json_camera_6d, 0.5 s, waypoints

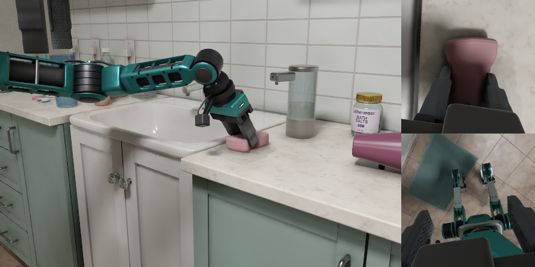R -206 -125 540, 1 96 26, 3 26 -96, 94. L 107 12 949, 45 74 50, 62 15 -77, 40. Camera 1145, -1 -96 -26
{"right": {"position": [-0.206, -0.125, 0.540], "rotation": [0.999, -0.020, 0.026, 0.030, 0.264, -0.964], "gripper": 0.094}, "left": {"position": [0.107, 0.012, 0.949], "rotation": [0.645, -0.655, 0.392, 0.620, 0.150, -0.770], "gripper": 0.040}}

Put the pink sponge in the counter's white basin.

{"right": {"position": [-0.206, -0.125, 0.541], "rotation": [0.999, -0.020, 0.025, 0.030, 0.263, -0.964], "gripper": 0.094}, "left": {"position": [0.081, 0.010, 0.974], "rotation": [0.650, -0.649, 0.395, 0.624, 0.160, -0.765], "gripper": 0.038}}
